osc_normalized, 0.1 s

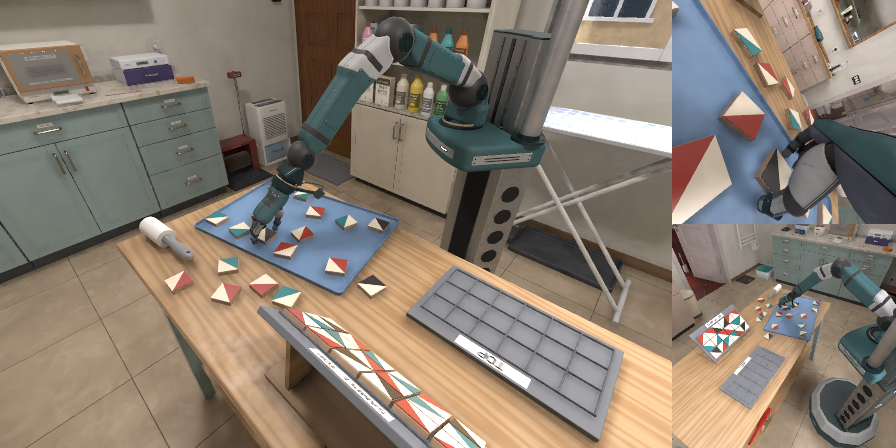R 707 255 19, 23 -23 -95, 71 71 0, 40, tips 15 9 125, 15 84 125, 6 44 75. Base. Camera 615 986 554, -12 -81 -58, -99 15 -1

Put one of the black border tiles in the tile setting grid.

[-0.001, 0.001, -0.009, 0.004, 0.002, 0.004, 0.16, 0.000, 0.000, 0.000, 0.000, 0.000, 0.000, 0.000, 0.000, 0.000, 0.000, 0.000, 0.000]
